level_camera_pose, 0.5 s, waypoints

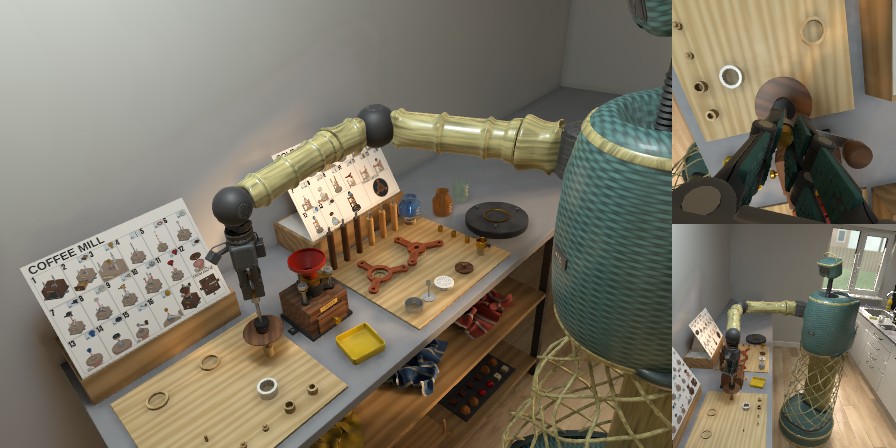R -283 736 937, -1 100 1, -22 -1 98, 13. Base. Camera 968, -6 52 85, 99 11 0
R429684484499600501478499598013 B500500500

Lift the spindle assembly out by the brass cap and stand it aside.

R429687484499600501478499598000
